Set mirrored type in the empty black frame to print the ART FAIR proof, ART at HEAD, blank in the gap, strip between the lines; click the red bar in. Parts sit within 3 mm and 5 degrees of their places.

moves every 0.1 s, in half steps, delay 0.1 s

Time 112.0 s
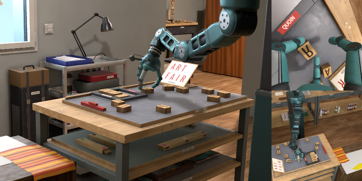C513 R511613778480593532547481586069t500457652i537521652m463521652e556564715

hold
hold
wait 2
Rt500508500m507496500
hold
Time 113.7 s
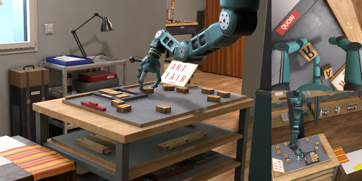C513 R511614778480593532547481586060t500465652i537521652m469518653e556564715

R498470501501498502500
R491464504510488502500
R484470507518478501500
R477476508522470501500
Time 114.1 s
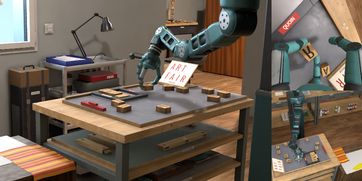C513 R510609779478592533544479587060t500465652i537521652m469518653e556564715

R473482508524468500500
R474488505523468498500
R473488504523468498500
R475490503522468499500
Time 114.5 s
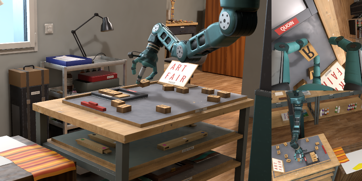C513 R505605781470585542525464590060t500465652i537521652m469518653e554564714

R474490501522468499500
R475492498521468497500
R475494498521466497500
R476494496519466498500
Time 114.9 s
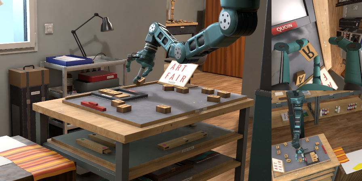C513 R499603781459578547501449586060t500465652i537521652m469518653e551565712

R475494494518466496500
R474494492518466496500
R475494489517466494500
R477496488517466494500
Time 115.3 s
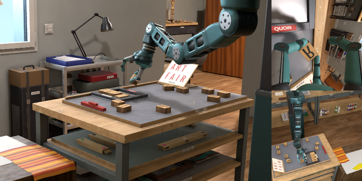C513 R494602780450574546482439577060t500465652i537521652m469518653e549566711

R478496486517464494500
R478498486515464495500
R480498485515464493500
R481496482514466492500
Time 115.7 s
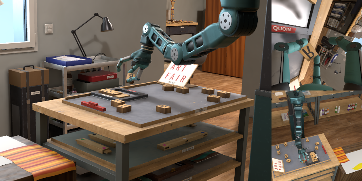C513 R489601777441570539459431560060t500465652i537521652m469518653e547566709

R482496480514466492500
R482496480514464492500
R484498479514464492500
R488498479513464490500
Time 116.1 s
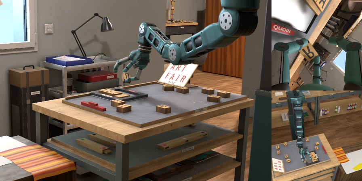C513 R485600773436570532444429543060t500465652i537521652m469518653e545566708

R489500476511464491500
R489498476510464489500
R492498477508466490500
R496498486506478493500
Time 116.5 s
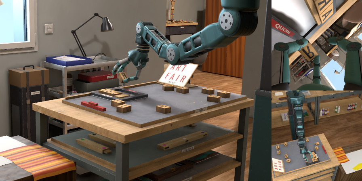C513 R482600767435573520429432518060t500465652i537521652m469518653e542565707

R498500495
hold
hold
R498500492505486496500
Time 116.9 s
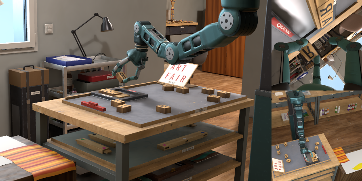C513 R482600766435574516427433512060t500465652i537521652m469518653e542565707

R498500481507472490500
R497500475508464488500
R499498474509464487500
R500498476509464485500
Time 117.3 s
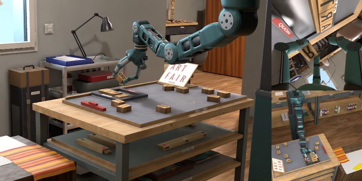C513 R482600762437578507422438494060t500465652i537521652m469518653e540565705

R502500475506464484500
R504500476504464485500
R507502477504466485500
R510502478504466485500
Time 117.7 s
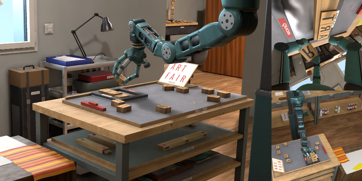C513 R482600757445583497420446473060t500465652i537521652m469518653e538564705

R510502478504464485500
R512502479503464483500
R513502481502466481500
R516502482502466481500
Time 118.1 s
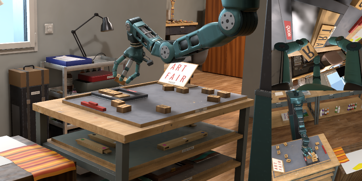C513 R485601752458590486425457450060t500465652i537521652m469518653e536563703

R516502482502466481500
R517504484502466481500
R519504485500466480500
R520504486500466480500
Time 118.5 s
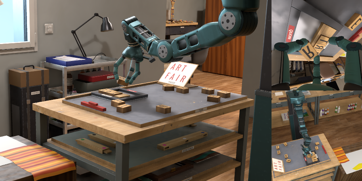C513 R489602748475595479435468432060t500465652i537521652m469518653e533562701

R520506486499466478500
R523508487499466478500
R524508489497468479500
R524508491497468479500
